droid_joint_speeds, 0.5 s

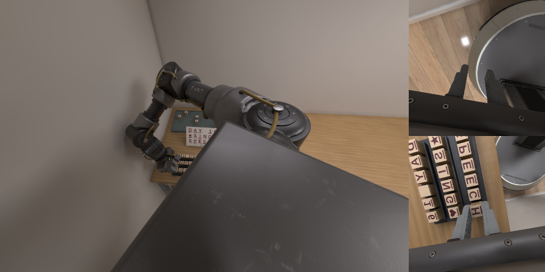R joints 82 24 -121 105 -69 -2 142, 377 -235 904, -26 -14 -96, -48 88 0, 19. L joints 7 11 -118 29 -1 -16 118, 73 254 480, 0 0 -100, 0 -100 0, 30. Torso joints 885. Base. Head -58 53. Camera 90 -63 1573, 32 -51 -79, -85 -53 0

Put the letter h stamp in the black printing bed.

[-0.04, -0.01, -0.01, -0.05, 0.02, -0.02, -0.03, 0.92, 0.00, 0.00, 0.00, 0.00, 0.00, 0.00, 0.00, 0.73, 0.000, 0.000, 0.000, 0.000, 0.00, 0.00]
